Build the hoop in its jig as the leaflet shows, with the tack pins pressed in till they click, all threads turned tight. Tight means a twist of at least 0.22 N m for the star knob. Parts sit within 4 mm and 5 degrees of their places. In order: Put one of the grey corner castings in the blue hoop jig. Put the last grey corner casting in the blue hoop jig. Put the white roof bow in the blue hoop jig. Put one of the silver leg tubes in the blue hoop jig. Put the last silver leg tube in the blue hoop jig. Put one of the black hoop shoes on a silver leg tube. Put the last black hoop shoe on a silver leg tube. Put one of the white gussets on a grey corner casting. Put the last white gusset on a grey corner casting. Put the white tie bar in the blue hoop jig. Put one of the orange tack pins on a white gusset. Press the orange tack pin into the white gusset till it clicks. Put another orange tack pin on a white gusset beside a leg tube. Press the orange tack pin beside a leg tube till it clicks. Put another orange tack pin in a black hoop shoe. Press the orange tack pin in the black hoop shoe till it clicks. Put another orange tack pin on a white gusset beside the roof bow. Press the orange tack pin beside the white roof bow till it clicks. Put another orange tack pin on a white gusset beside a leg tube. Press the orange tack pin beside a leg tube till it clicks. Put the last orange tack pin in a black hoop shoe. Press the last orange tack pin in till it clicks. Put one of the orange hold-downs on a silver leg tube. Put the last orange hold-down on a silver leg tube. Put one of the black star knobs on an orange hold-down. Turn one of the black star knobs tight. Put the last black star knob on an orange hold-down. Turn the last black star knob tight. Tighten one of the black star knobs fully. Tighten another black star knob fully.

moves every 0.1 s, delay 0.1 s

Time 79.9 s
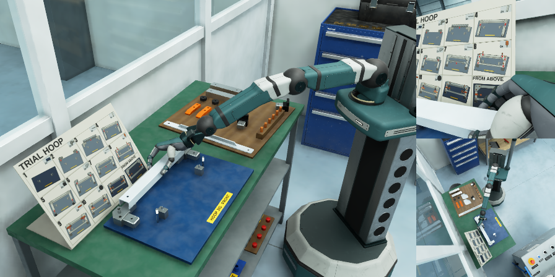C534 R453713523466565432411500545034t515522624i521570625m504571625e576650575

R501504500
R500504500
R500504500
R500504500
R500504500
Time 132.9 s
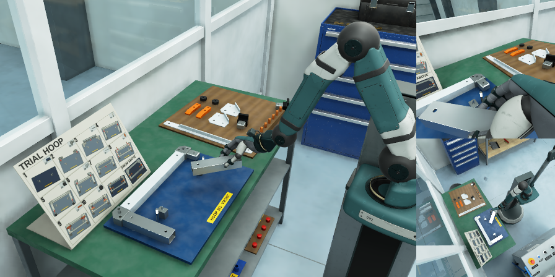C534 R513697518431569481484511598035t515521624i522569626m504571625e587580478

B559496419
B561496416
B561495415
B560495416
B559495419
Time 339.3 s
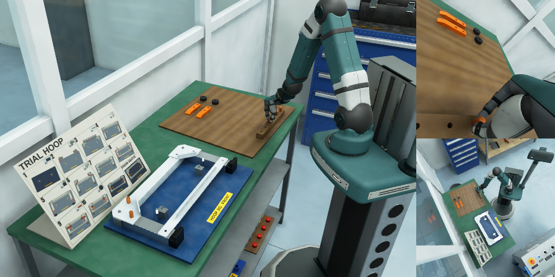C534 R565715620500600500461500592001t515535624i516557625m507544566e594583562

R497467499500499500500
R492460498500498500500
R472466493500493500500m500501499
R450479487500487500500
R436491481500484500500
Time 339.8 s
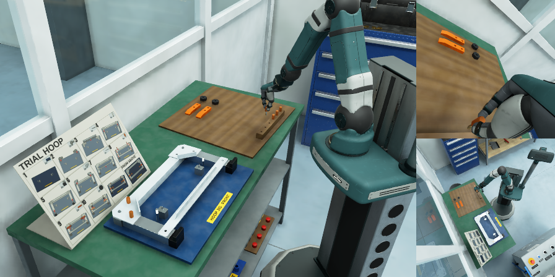C534 R555699617500600500452500588001t515535624i516557625m507544563e596575548

R433497476500484500500
R434499471499484500500
R435500466499484500500
R436501462500484501500
R439501458500484501500
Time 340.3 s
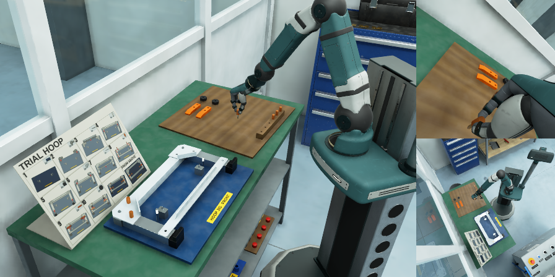C534 R523698602501600500429501570001t515535624i516558625m507545563e585577545

R442500455500484501500
R444500452500485501500
R447501448499485501500
R449501445499485501500
R453501442500485501500
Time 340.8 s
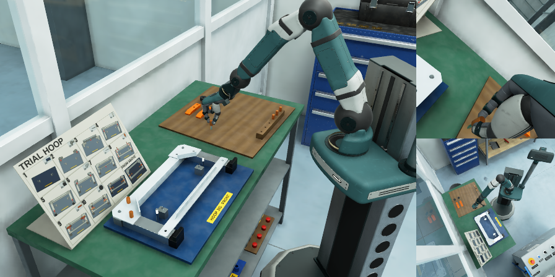C534 R496698578501600500412500548001t515535624i516558625m507545563e575580538

R456501440500485501500
R460500438500485500500
R463501436499486500500
R466500434499486501500
R470501433499486501500
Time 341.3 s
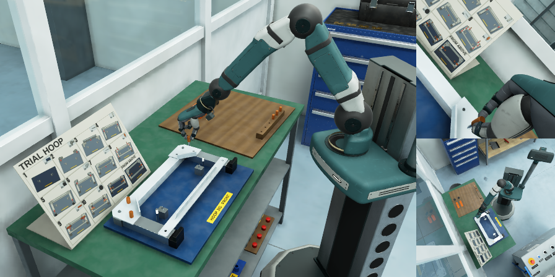C534 R477697547500600500403500524001t515535624i516558625m507545563e566582529

R474501431500486500500
R477501430499486500500
R481501429499486500500
R484500428499486501500
R488501427499486501500
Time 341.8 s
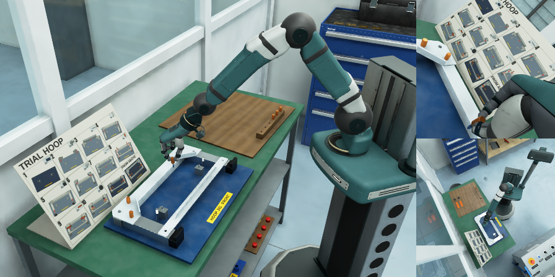C534 R467697513500600501400500499001t515535624i516558625m507545563e561585517

R492501427499487500500
R495501427499487500500
R499501427499487500500
R503501426500487500500
R505501428500487501500
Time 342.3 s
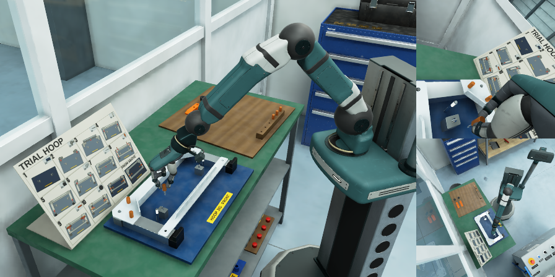C534 R465698481501600501402501478001t515535624i516558625m507545563e558588506

R507506437499489501500
R508511449499492500500
R506517468499495500500
R503519484500497500500
R502514494
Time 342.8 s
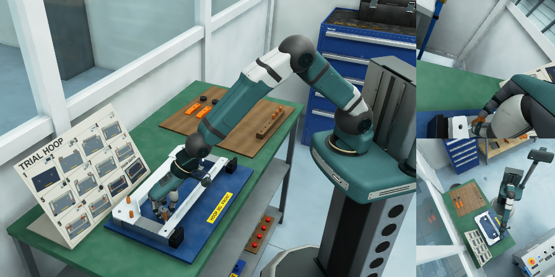C534 R468703456500600500407500463001t515535624i516558625m507545563e557593495

hold
hold
hold
R499501500499500502500
R499503500499500504500
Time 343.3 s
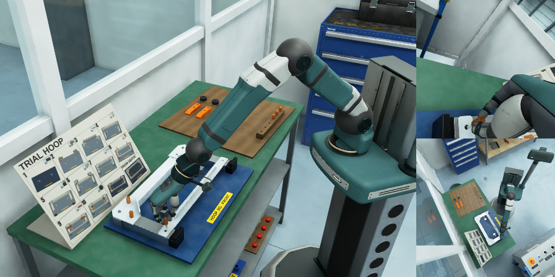C534 R468705455499600500407499463001t515535624i516558625m507545563e555594494

R500503500499500503500
hold
R500500500500500501500
hold
hold
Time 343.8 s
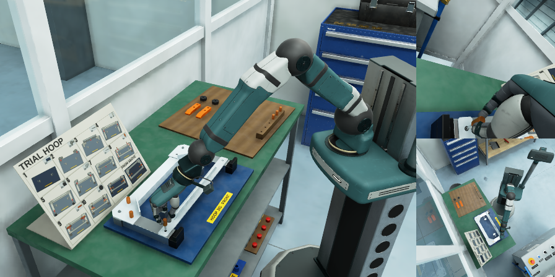C534 R468706455496600499407496462001t515535624i516558625m507545563e555594494

R500501500
R500503500
R500504500
R500505501
R500506501
R500506500
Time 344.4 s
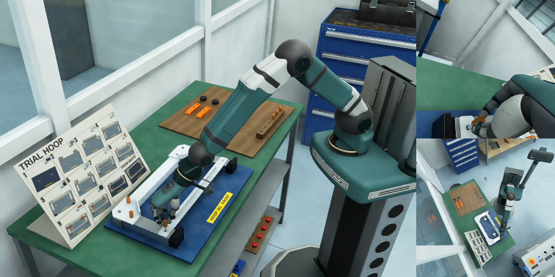C534 R468708455496600499407496462001t515535624i516558625m507545563e554596493

R500506500
R500507500
R500507500
R500506500
hold
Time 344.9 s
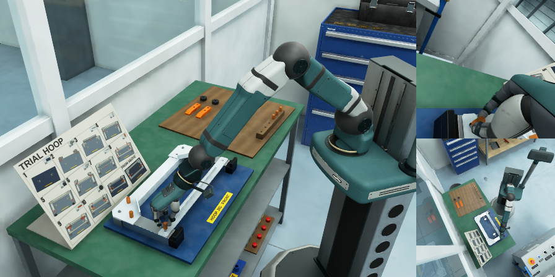C534 R468710455496600499407496462001t515535624i516557625m507545563e553597493

hold
R500500500
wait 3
Rt501508498i501492498
Rt500501500i500499500
Rt500498500i500502500
Rt500496500i500503500
Rt500495500i499506500m500500502
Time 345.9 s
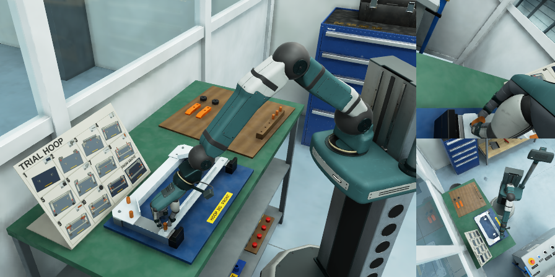C534 R468711455496600499407496462004t515533624i516559626m507545563e553597493

Rt500495500i499506500m500499505
Rt500497500i499504500m500499504
Rt500499500m499499507
R500497500
R500492500m500500505
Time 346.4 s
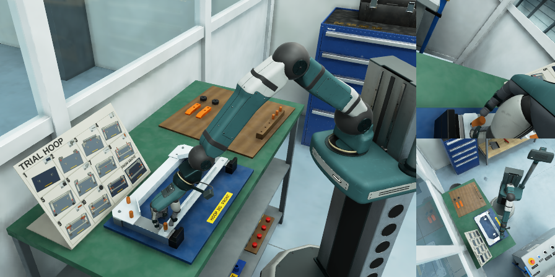C534 R468711455496600499407496462011t515529624i515565626m506543569e553597493

R498488499m500500502
R495488498500501498500m500500502
R491491497m500500502
R489496496501500497500
R491501497
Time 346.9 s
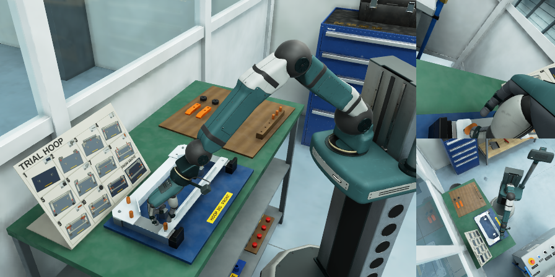C534 R466706454498600499407497463011t515529624i515565626m506543573e554596493

R496506498
R499510500
R501512500
R501515501
R501517501
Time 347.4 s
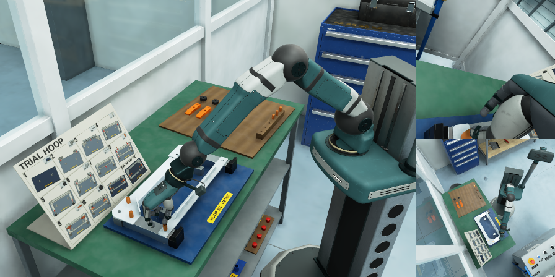C534 R464707453499600500407499463009t516530624i515565626m507543574e552598493

R501518501t499497501
Rt499496502
Rt499494502
hold
Rt499493503
R501518502t499492503
R501520502t499491503
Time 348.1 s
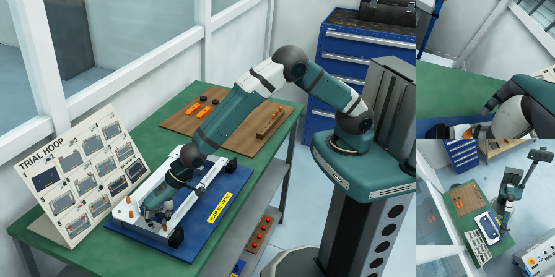C534 R464707453499600500407499463007t516533624i515565626m507543574e552599492

R501522502
Rt498490503
Rt498489503
Rt498488503
R501522501t498487502
Rt498487502
Rt498486502
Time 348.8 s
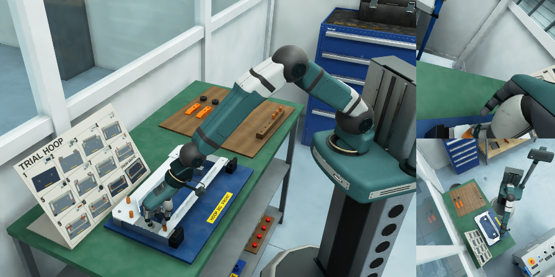C534 R464707453499600499407499463008t515531624i515565626m507543574e552599492

R503522503t499487502
Rt499487502
R502517502500500500500
Rt499491501
hold
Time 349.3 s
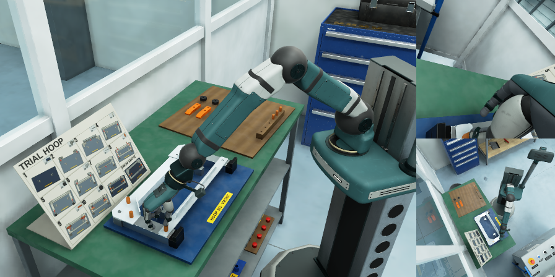C534 R464709453500600500407500463013t515527625i515565626m507543574e551599492

Rt499492501
hold
Rt499493502
R501513502
R501504502t499494502
R501493505
R499479514500502501500
R496471527500505501500t500501499
R492479546500508501500t501506499
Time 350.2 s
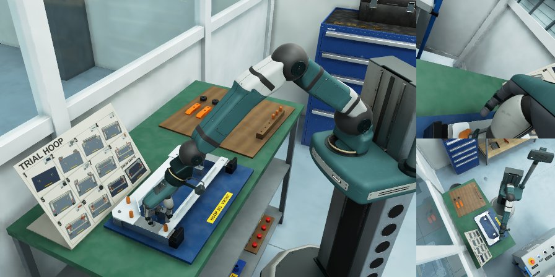C534 R464703457500600500406500465018t514522626i515565626m507543574e554595496

R491492561500511500500t501507498
R493499568500512500500
R496501569500512500500
R499502570500512500500
R502502570500512500500
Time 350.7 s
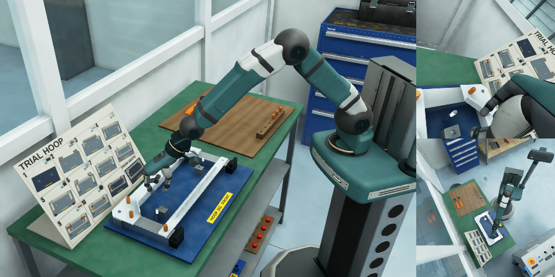C534 R460699484500600500402500482011t515529624i515565626m507543574e555591506

R505502570500512500500
R508502570500512500500
R512502570500513500500
R515502570500513500500
R518502568501513500500
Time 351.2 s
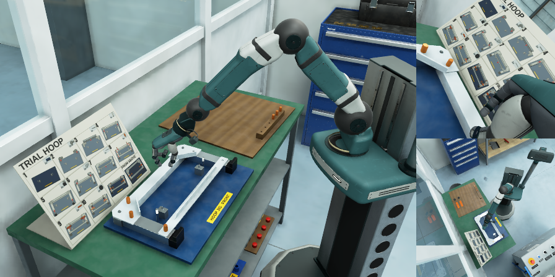C534 R463701523500600499400500507010t515529624i515565626m507543574e558588522

R521502567501512500500
R524502566501513500500
R528502565500513499500
R531502563500513499500
R534502562501513500500
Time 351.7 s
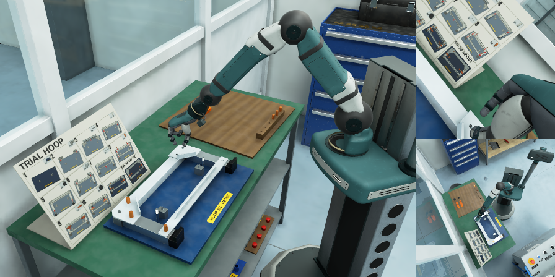C534 R473701553500600500404500528010t515529624i515565626m507543574e562586532

R538502561501514500500
R541502559500514500500
R543502556500514499500
R546502554500514499500
R549502552501514500500
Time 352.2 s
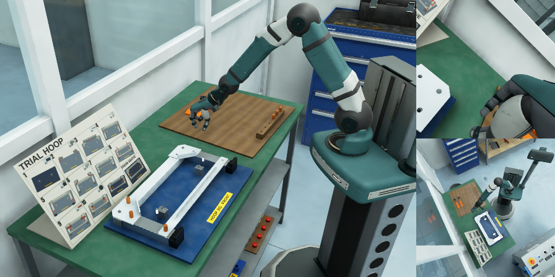C534 R494702585500600499415500553010t515529624i515565626m507543574e571583544

R552503549501514500500
R554502546501514499500
R556502543500514499500
R559502540500515499500
R561502537500515500500
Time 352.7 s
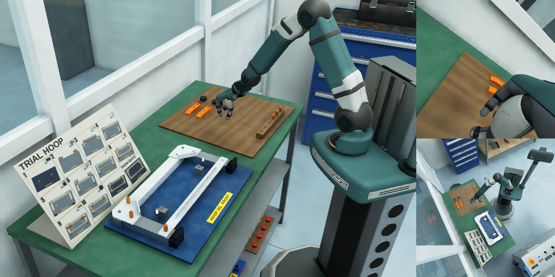C534 R520704609500600500431500573010t515529624i515565626m507543574e582581552

R563502533501515500500
R565502530501515499500
R567503527500515499500
R565503522500515499500
R558502517500513499500
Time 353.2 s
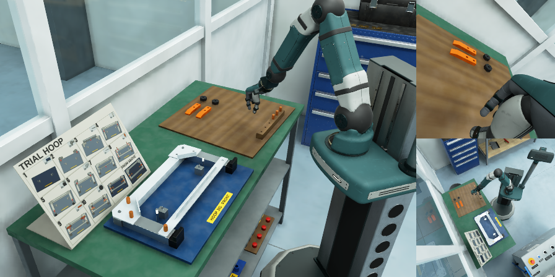C534 R552705624500600500454500589010t515529624i515565626m507543574e593580556

R548503512500510499500
R536506508500507499500
R523508504500505500500
R512505502
hold
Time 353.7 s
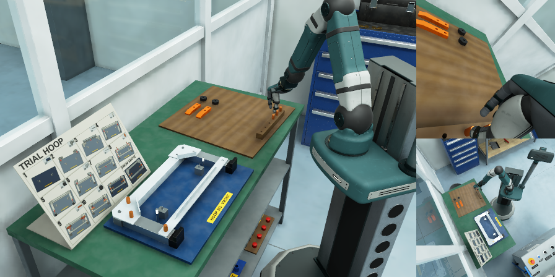C534 R569707629500600500467500594010t515529624i515565626m507543574e598580559

hold
hold
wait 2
R501500501500500500500
hold
hold
